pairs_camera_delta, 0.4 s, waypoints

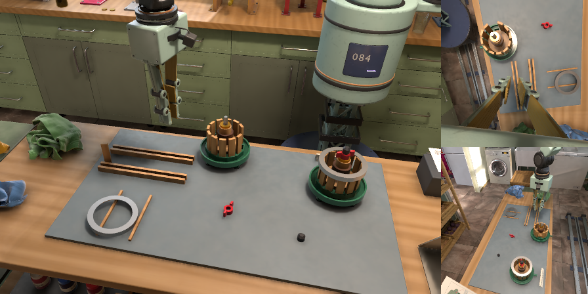R -132 -89 944, 1 78 63, -46 56 -69, 22. Camera 687, 1 -78 -62

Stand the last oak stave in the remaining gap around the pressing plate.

position x=-160 y=+38 z=+5 rotation rx=-0.3 ry=-21.2 rz=-15.2
